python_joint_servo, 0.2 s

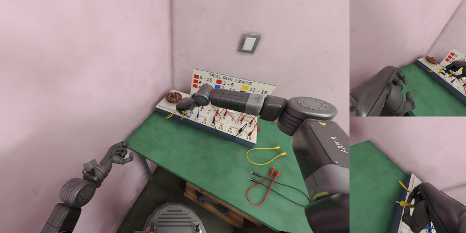R joints 86 29 -97 85 73 -44 5, 566 -54 978, 16 -11 -98, 58 81 0, 1, tips 18 35 106, 19 56 108, 7 45 63, -10 42 56, -22 42 51. L joints -31 24 8 137 36 -37 61, 344 197 962, 44 -77 -47, -87 -50 0, 11, tips 18 -28 106, 18 -66 108, 7 -43 74, -10 -40 66, -22 -39 59. Torso joints 365. Base. Head 0 45. Camera 74 1 1460, 70 0 -71, 0 -100 0
right.servo_j([1.501, 0.508, -1.691, 1.488, 1.267, -0.773, 0.095])
right.gripper.move(0.001)
right.move_thumb(0.018, 0.035, 0.106)
right.move_index(0.019, 0.056, 0.108)
right.move_middle(0.007, 0.045, 0.063)
right.move_ring(-0.010, 0.042, 0.056)
right.move_little(-0.022, 0.042, 0.051)
left.servo_j([-0.546, 0.411, 0.132, 2.396, 0.620, -0.647, 1.067])
left.gripper.move(0.011)
left.move_thumb(0.018, -0.028, 0.106)
left.move_index(0.018, -0.066, 0.108)
left.move_middle(0.007, -0.043, 0.074)
left.move_ring(-0.010, -0.040, 0.066)
left.move_little(-0.022, -0.039, 0.059)
torso.move(0.365)
base.move(0.000, 0.000, 0.000)
head.move(-0.001, 0.784)

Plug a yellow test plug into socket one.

right.servo_j([1.518, 0.452, -1.719, 1.370, 1.101, -0.718, -0.003])
right.gripper.move(0.000)
right.move_thumb(0.019, 0.040, 0.103)
right.move_index(0.020, 0.050, 0.104)
right.move_middle(0.007, 0.044, 0.064)
right.move_ring(-0.010, 0.043, 0.056)
right.move_little(-0.021, 0.041, 0.051)
left.move_little(-0.021, -0.039, 0.059)
head.move(-0.002, 0.784)
